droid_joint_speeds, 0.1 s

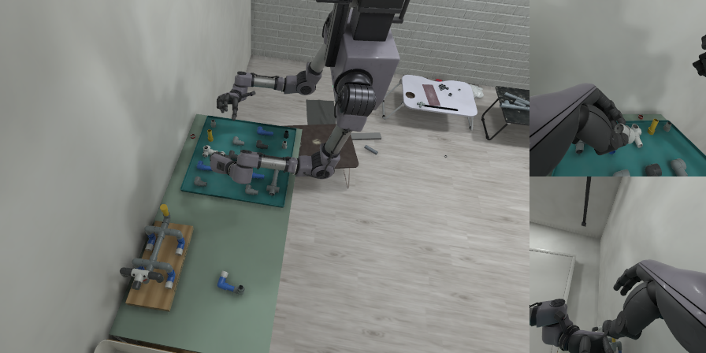R joints 12 4 84 115 -72 -57, 490 -22 316, -4 98 -17, 51 17 84, 55, tips 15 12 124, 24 82 125, 5 81 125, -11 40 66, -27 38 59. L joints 5 2 95 54 -56 -2, 526 104 178, 5 -78 -63, -99 7 -16, 12, tips 14 -29 125, 21 -56 126, 5 -56 125, -12 -43 56, -28 -40 51. Torso joints 586. Base. Camera 349 1089 1428, -2 -57 -82, -100 -2 3

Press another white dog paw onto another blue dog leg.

[-0.03, 0.05, 0.07, -0.41, 0.30, 1.25, 0.43, 0.000, 0.000, 0.000, 0.000, 0.000, 0.000, 0.000, 0.000, 0.000, 0.000, 0.000, 0.000, 0.000, 0.000, 0.000, 0.02, -0.08, -0.02, 0.56, 0.10, 0.05, 1.00, 0.000, 0.000, 0.000, 0.000, 0.000, 0.000, 0.000, 0.000, 0.000, 0.000, 0.000, 0.000, 0.000, 0.000, 0.000, 0.000, 0.000, 0.000, 0.00]
